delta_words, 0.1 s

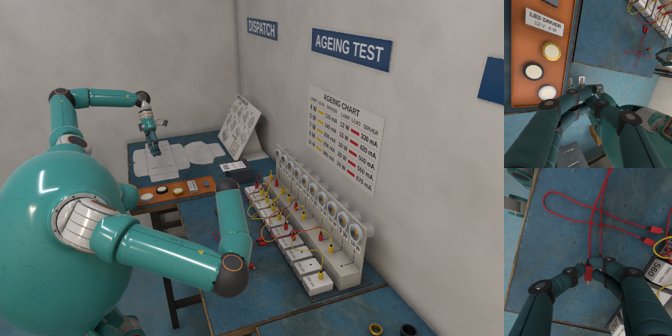R -76 742 889, 5 100 7, 70 -9 71, 5, tips 0 -11 145, 12 10 146, -12 12 146. L -426 593 1351, 24 86 -45, 41 -51 -75, 0, tips 0 5 144, 12 -3 146, -12 -3 146. Base. Camera 824, -2 45 89, 100 3 0

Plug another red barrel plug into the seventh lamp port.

R left 8 up 46 away 26 tipaway 7 ccw 5 tipright 2 close 5t500509496i500492497m500492497 L right 0 open 1t500499500i500500499m500500499 B500500500
